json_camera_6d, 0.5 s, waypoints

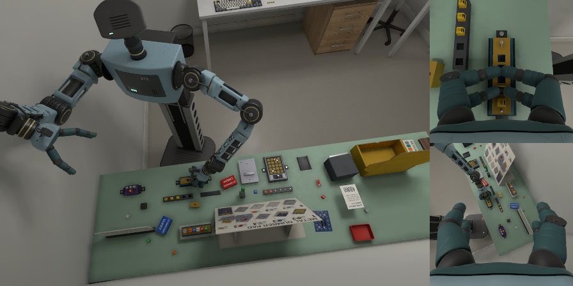R -433 30 750, 67 47 57, -29 88 -38, 112, tips 19 -66 131, 19 66 131, -19 66 131, -19 -66 131. L -116 196 1261, -56 44 71, -11 -88 46, 0, tips 19 6 109, 19 -8 108, -19 -10 107, -19 11 107. Base. Camera 2055, -6 -45 -89
{"right": {"position": [-0.433, 0.030, 0.750], "rotation": [0.683, -0.090, -0.725, -0.289, 0.878, -0.381], "gripper": 0.112, "thumb": [0.019, -0.066, 0.131], "index": [0.019, 0.066, 0.131], "middle": [-0.019, 0.066, 0.131], "ring": [-0.019, -0.066, 0.131]}, "left": {"position": [-0.116, 0.196, 1.261], "rotation": [-0.823, -0.179, -0.539, -0.110, -0.881, 0.460], "gripper": 0.000, "thumb": [0.019, 0.006, 0.109], "index": [0.019, -0.008, 0.108], "middle": [-0.019, -0.010, 0.107], "ring": [-0.019, 0.011, 0.107]}, "base": [0.000, 0.000, 0.000]}

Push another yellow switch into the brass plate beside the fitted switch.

{"right": {"position": [-0.433, 0.031, 0.750], "rotation": [0.682, -0.090, -0.726, -0.289, 0.878, -0.381], "gripper": 0.112, "thumb": [0.019, -0.066, 0.131], "index": [0.019, 0.066, 0.131], "middle": [-0.019, 0.066, 0.131], "ring": [-0.019, -0.066, 0.131]}, "left": {"position": [-0.118, 0.198, 1.263], "rotation": [-0.827, -0.176, -0.534, -0.111, -0.880, 0.462], "gripper": 0.000, "thumb": [0.019, 0.005, 0.107], "index": [0.019, -0.006, 0.107], "middle": [-0.019, -0.007, 0.107], "ring": [-0.019, 0.007, 0.107]}, "base": [0.000, 0.000, 0.000]}
